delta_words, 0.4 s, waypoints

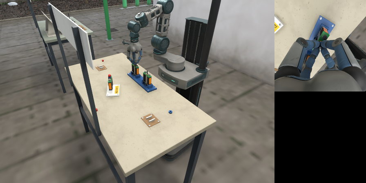R -31 593 1235, 0 100 -1, 97 0 25, 12, tips 0 -16 157, 16 0 158, 0 15 158, -16 0 158. Base. Camera 732, -1 58 81, 100 2 0

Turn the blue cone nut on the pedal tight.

R down 1 cw 44 close 12t500508497i489500494m500491495r509500494
